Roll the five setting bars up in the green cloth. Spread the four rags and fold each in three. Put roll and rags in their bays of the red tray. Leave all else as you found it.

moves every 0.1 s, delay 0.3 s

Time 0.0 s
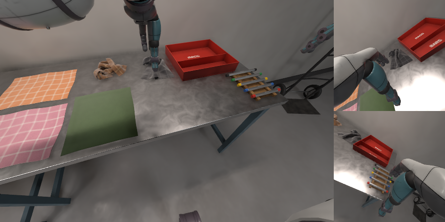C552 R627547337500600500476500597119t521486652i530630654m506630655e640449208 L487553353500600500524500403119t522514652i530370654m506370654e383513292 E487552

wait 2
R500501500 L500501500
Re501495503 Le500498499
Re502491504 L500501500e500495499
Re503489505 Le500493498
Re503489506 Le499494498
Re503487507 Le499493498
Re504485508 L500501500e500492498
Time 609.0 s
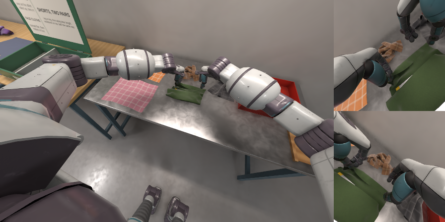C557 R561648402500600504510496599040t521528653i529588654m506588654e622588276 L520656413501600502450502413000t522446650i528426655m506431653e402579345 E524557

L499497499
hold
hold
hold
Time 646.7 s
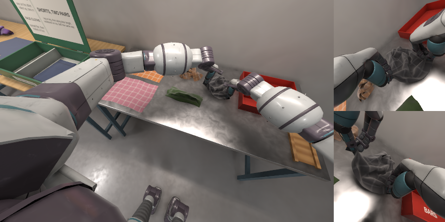C557 R605656382501600502536498593000t522553651i529570654m506567652e641589250 L569643403500600501438500421000t520446651i529429654m506431653e441579354 E524557

R510477501 L506485501501498499500e504491503
R511475502 L507482501501497499500
R513472503501499499500 L507480501501497499500
R513473503e507485499 L507480501501497500500
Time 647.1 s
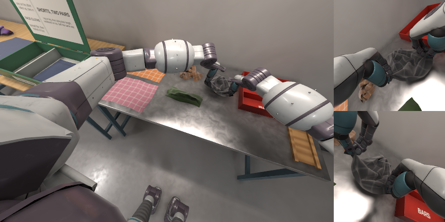C557 R607648382500600502536498593000t522553651i529570654m506567652e643586249 L571639403500600500439500420000t520446651i529429654m506431653e442578355 E524557

R514472503e508484499 L508478502502497500500
R514470504501500500500e507484499 L508476503502497499500
R513471504 L506477502501497499500
R511470505501499500500 L505476503501497499500
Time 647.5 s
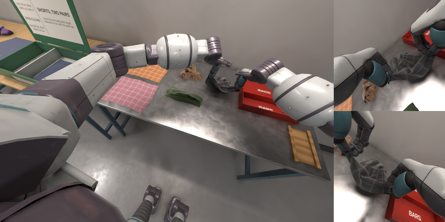C557 R613637383501600503535497594000t522553651i529570654m506567652e645581249 L574631404501600502443502418000t520446651i529429654m506431653e444574356 E524557

R510471504501499499500 L505477503501498500500
R508471503 L504478503501498500500
R507470504501500500500 L505476504e504487503
R505470504501500500500 L504475504501499499500e503485503
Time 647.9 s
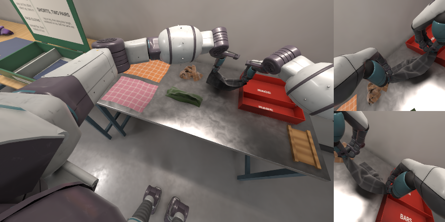C557 R617626385501600504534496594000t522553651i529570654m506567652e648575249 L577622405503600504446505416000t520446651i529429654m506431653e447571357 E524557

R505468504501499500500 L503473504502499499500
R504467504501499499500 L503471503
R504468503501499499500e504484503 L503470504501499500500
R504467504 L504470505501499500500
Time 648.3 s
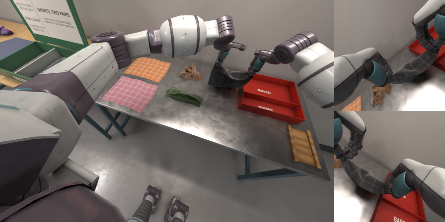C557 R621612387502600506533494594000t522553651i529570654m506567652e649570249 L579611407503600505448506415000t520446651i529429654m506431653e449566359 E524557

R505467503501499500500 L503471505501499499500e504485503
R504468504502499500500 L503471504e503484502
R504470503 L502473504501499500500e503485502
R502474502 L502477503e504488502
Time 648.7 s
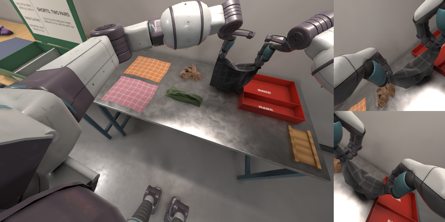C557 R622598388503600507532493594000t522553651i529570654m506567652e650563250 L580598408504600507449508414000t520446651i529429654m506431653e451561359 E524557

R502477502501499500500 L502480503501500500500e503490501
R502481503 L502482502501500499500
R502485502 L502486501
R501491501500500499500 L501492501
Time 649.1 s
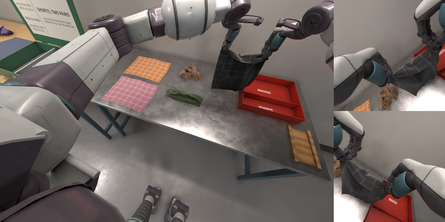C557 R624587389503600509531491595000t522553651i529570654m506567652e651558252 L581589410504600508450509414000t520446651i529429654m506431653e452554361 E524557

hold
R500499500
hold
hold
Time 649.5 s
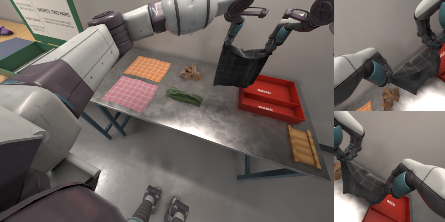C557 R625581390503599510530490595000t522553651i529570654m506567652e651556253 L581583411505599509450510414000t520446651i529429654m506431653e453552361 E524557

hold
hold
hold
hold
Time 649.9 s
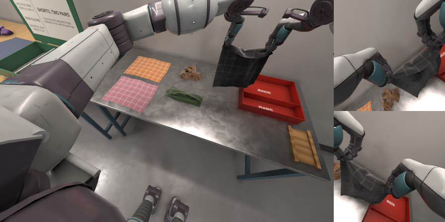C557 R624580390504599510530490595000t522553651i529570654m506567652e651556253 L581583411505599509450510414000t520446651i529429654m506431653e453552361 E524557

hold
hold
hold
hold
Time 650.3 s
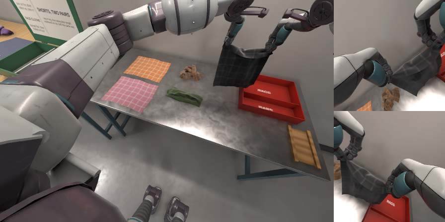C557 R624581390504599510530490595000t522553651i529570654m506567652e651556253 L581583411505599509450510414000t520446651i529429654m506431653e453552361 E524557

hold
hold
hold
hold
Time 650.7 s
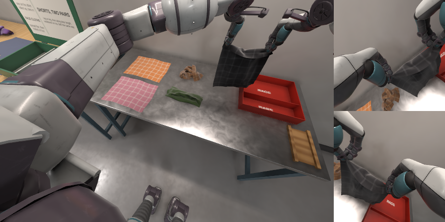C557 R624581390504599510530490595000t522553651i529570654m506567652e651556253 L581583411505599509450510414000t520446651i529429654m506431653e453552361 E524557

hold
hold
R498503504500499500500 L497500501500499500500
R497505508499497501500 L494500502499497500500
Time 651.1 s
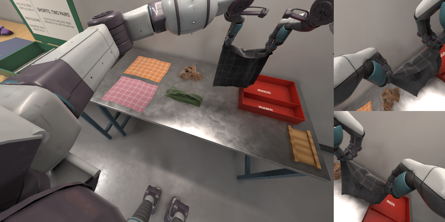C557 R624581390504599510530490595000t522553651i529570654m506567652e651556253 L581583411505599509450510414000t520446651i529429654m506431653e453552361 E524557

R495508512499496501500 L491501504499496501500
R494509514499496500500 L489502506499496501500
R492511515499495500500 L489502506499495501500
R493511514499495500500 L489502505499495501500
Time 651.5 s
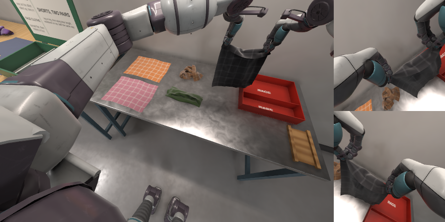C557 R624582392503600509528491596000t522553651i529570654m506567652e650556254 L580583411505600508453510412000t520446651i529429654m506431653e452552361 E524557

R496512511499497500500 L491502503499496501500
R497513507499498500500 L493504501
R499514502 L497507498
R499515497 L499510495
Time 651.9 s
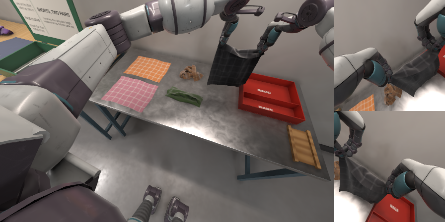C557 R621586398502600507522493597000t522553651i529570654m506567652e647558259 L575583413503600507458508409000t520446651i529429654m506431653e451552361 E524557

R499517492 L499515490e496505500
R499517488e506506487 L499519487e494507499
R500518486e507506485 L498521485e494510499
R499517486e506507485 L497522484e494512498
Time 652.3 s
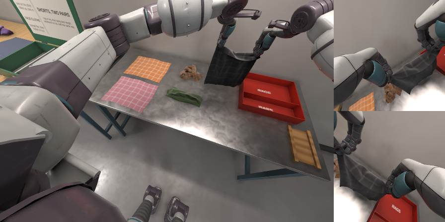C557 R620593398502600506521493598000t522553651i529570654m506567652e646560260 L574587412503600507459507409000t520446651i529429654m506431653e449554361 E524557

R497522484499500501500e505510486 L496524483499499500500e494513498
R497521483e505509485 L496524482498499501500e494512498
R497523481498500501500e505508485 L496524479497500501500e494512498
R495524478497500501500 L495526476497500501500e494513497
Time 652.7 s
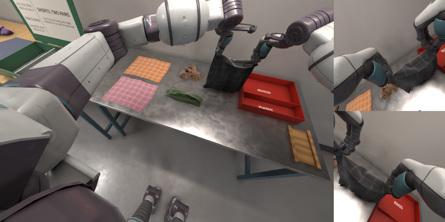C557 R619600393502600507521493598000t522553651i529570654m506567652e648563255 L573596406503600507459507409000t520446651i529429654m506431653e447558360 E524557

R494525475496499501500 L494526474496500502500e494513497
R493525473495499501500 L493527472495500502500e494513497
R493527472494500502500 L491530470494500503500e494514497
R492527471493500502500 L491529469494500503500e494514496
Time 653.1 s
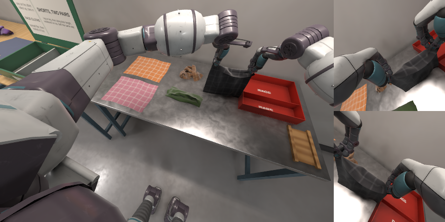C557 R618609385501600504521496598000t522553651i529570654m506567652e650567248 L571605398502600504460504408000t520446651i529429654m506431653e444563359 E524557

R492527470493500501500 L491529468494500503500e495514496
R491527469494500501500 L491529467494500503500
R491528468493500502500 L491530466494500503500
R492526468493500502500 L491528467494500503500
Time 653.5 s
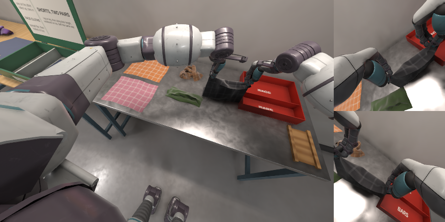C557 R615621372499600495520505598000t522553650i529570654m506567652e652570241 L567618384498600496460495409000t520446651i529429654m506431653e442569358 E524557

R491525469494500501500 L491527468494500503500
R491526469495500501500 L491527468495501502500e495513495
R491524471495500501500 L491526469496500502500e495511495
R492522472496500501500 L491524470496500502500e496512495
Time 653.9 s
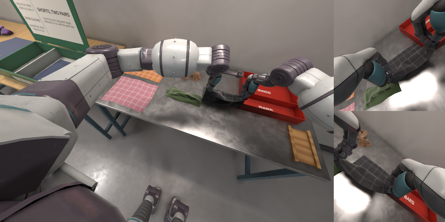C557 R611631360497599488520513597000t522553650i529570654m506567652e654573234 L564629371495599489460488409000t520446651i529429654m506431653e440576355 E524557

R492521474497500501500 L492523472e496514494
R493520475498500501500 L492521474498500501500e496514495
R493516476 L493519475e496512495
R493516476499500500500 L492519475e496512494
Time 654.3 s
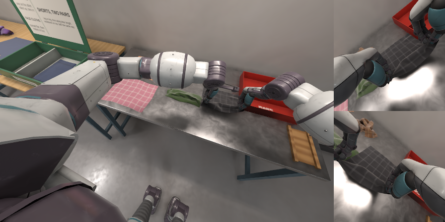C557 R608641347496598482520519596000t522553650i529570654m506567652e655576227 L560640358492598483460481410000t520446651i529429654m506431653e438581353 E524557

R492514477 L492516475e496511494
R492515477 L492516476e496511494
R493514479 L493516478e497511495
R495512481 L494514480
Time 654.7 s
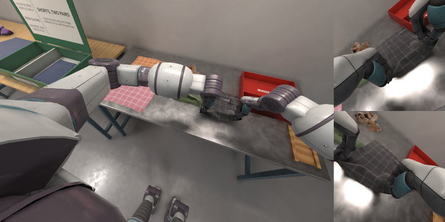C557 R604649336496598480520521596000t522553650i529570654m506567652e656577220 L557649346492598481461479410000t520446651i529429654m506431653e436587351 E524557

R496511485 L495512484
R496511489 L496511488
R497510492502500500500 L497511492501500499500
R498510494504500499500 L498509494504500498500
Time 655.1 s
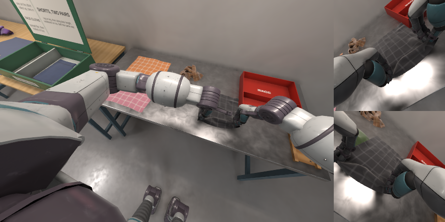C557 R602655327496598480520521596000t522553650i529570654m506567652e657578214 L554655336492598481460479411000t520446651i529429654m506431653e434591348 E524557

R499509495507500499500e501500487 L498507495507500497500
R499508495509500498500 L499507494508500497500
R499506496508500498500 L499506496507500497500
R498505497507500499500 L499505497506500497500
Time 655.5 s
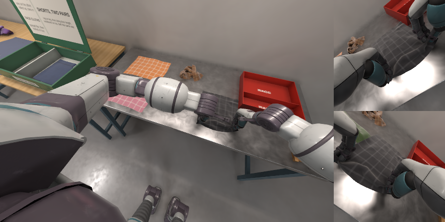C557 R601659324497599483520517596000t522553650i529570654m506567652e657580210 L553660333493599485460483410000t520446651i529429654m506431653e433594347 E524557

R500502499 L499502499504500498500
hold
hold
R500501499t503524490m501494498 L500501499
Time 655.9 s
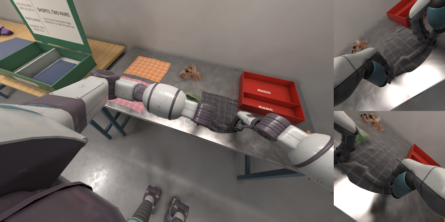C557 R601662323499600493520507598000t522553650i529570654m506567652e657581205 L553662333497600494460493409000t520446651i529429654m506431653e432597345 E524557

R499502498501500500500t502516494i500486495m501497499 L499502498t504484493i501514495m501505498
R499502496t500501500i500496499m500503501 L499502497501500500500t502499500i501505499m500500501
R499502496t499491502i500501500m500504502 L499502497t501509503i501499501m500497502
R499502496t499486502i500505500m500509502 L499501497t500514503i500495501m500493502e500498501
R499501497t499489502i500503500m500505501 L499500498t500511502i500497501m500497501
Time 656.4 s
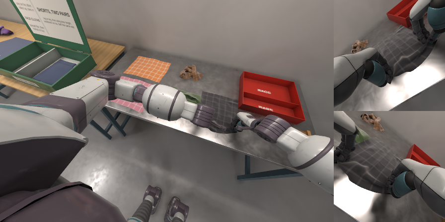C557 R600662322499600495520505598000t522554651i530571654m506567653e657581203 L552662332498600495460495409000t520446651i529429654m506431653e432598344 E524557

R500500497501500499500t500492501i500505500m500505500 L499499498501500499500t500508500i500495500m500496500
R500500496t500498500i500502500m500501500 L499500497t500501500i499500500m500501500
R499500496t500496500i500505500m500504500 L499500497t500502500i500497500m500497500
R499499497t500499500i500502500m500502500 L499500497t500501500i500499500m500499500
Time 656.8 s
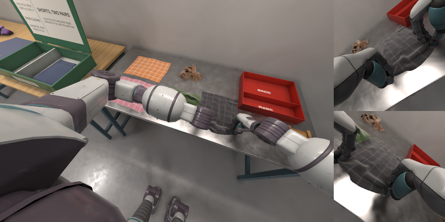C557 R600663321499600495520505598012t521542653i530574654m506575655e657581202 L552663331498600496460496409011t521457654i530426655m506426655e432598345 E524557

R499500497t500496500i500504500m500505500 L499500497t500504500i500495500m500495500
R500500497501500500500t500498500i500501500m500502500 L499500497501500500500t500501500i500499500m500499500
R499500496t500495500i500505500m500505500 L499500497t500503500i500497500m500496500
R499500496t500498500i500502500m500501500 L498500497t500501500i500499500m500499500
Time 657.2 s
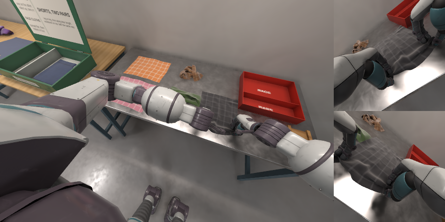C557 R600663320500600496520504598019t521538653i530578654m506578654e657581201 L551663330499600497460497409016t521460653i530424655m506424655e432598344 E524557

R499500497t500495500i500505500m500504500 L498500498t500504500i500496500m500496500
R499500497t500498500i500501500m500501500 L499500498t500501500i500499500m500499500
R499501496501500500500t500495500i500505500m500505500 L499500498t501504500i500497500m500496500
R499500496t500493500i500507500m500507500 L499500498501500499500t501506500i500494500m500494500
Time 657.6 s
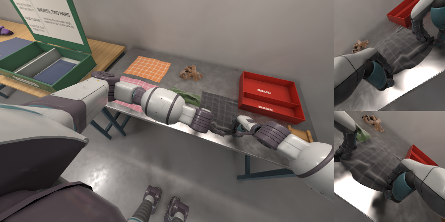C557 R600663318500600497520503598027t521535653i530582654m506582654e657580199 L551663329499600498459497409022t521463653i530421655m506421655e431599344 E524557

R500498497t501490500i500510500m500510500 L499498497t500509500i500491500m500492500
R500494498m500508500 L499494497t500507500i500493500
R499491498 L499491498
R499490498t500498500 L499490498
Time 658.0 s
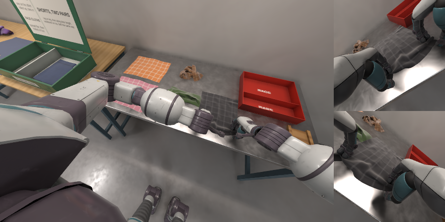C557 R599663317500600498520502598036t521530653i530586654m506586654e657580198 L550663328499600498460498409029t521467653i530418655m506417655e431599344 E524557

R499489498 L499489498e502494504
R499488499 L500488499
R499487501 L502487502
R499486505 L505487505
